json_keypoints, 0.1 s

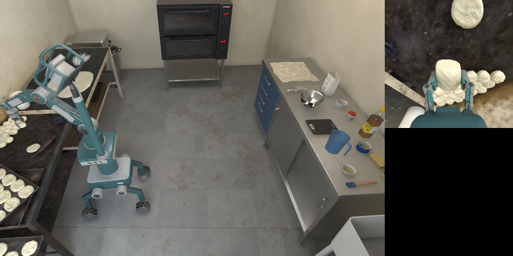R 590 -155 168, 0 0 -100, 57 82 0, 39. Base. Camera -604 1354 1457, -9 -71 -70, -99 12 0
{"arm": {"points": [589.7, -155.2, 288.1, 572.7, -179.4, 168.2, 606.3, -131.0, 168.1]}, "base": [0.0, 0.0, 0.000]}

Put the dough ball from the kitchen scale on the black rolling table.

{"arm": {"points": [620.4, -174.2, 253.3, 602.1, -197.7, 133.5, 639.7, -153.1, 133.2]}, "base": [0.0, 0.1, -0.001]}
